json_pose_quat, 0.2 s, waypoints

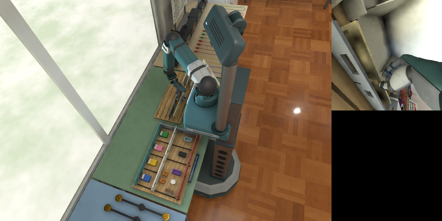R 298 -170 862, 4 57 -82, -100 1 -4, 14, tips 15 32 125, 21 62 125, 5 61 126. Base. Camera -114 767 2203, 29 -50 -82, -93 -34 -12
{"arm": {"position": [0.298, -0.170, 0.862], "rotation": [0.226, -0.677, 0.672, 0.198], "gripper": 0.014, "thumb": [0.015, 0.032, 0.125], "index": [0.021, 0.062, 0.125], "middle": [0.005, 0.061, 0.126]}, "base": [0.000, 0.000, 0.000]}

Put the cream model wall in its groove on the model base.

{"arm": {"position": [0.297, -0.169, 0.850], "rotation": [0.227, -0.681, 0.671, 0.186], "index": [0.021, 0.062, 0.126]}}
